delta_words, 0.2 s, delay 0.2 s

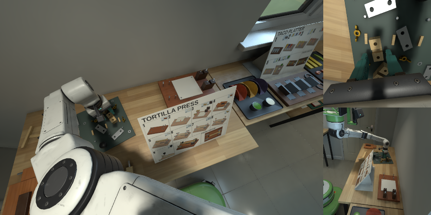R -294 544 234, 0 100 0, -73 0 -68, 42. Base. Head -17 63. Camera 619, 0 89 45, 100 0 0

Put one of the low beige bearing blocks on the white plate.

R down 19 tipaway 0 B500500500 E500500
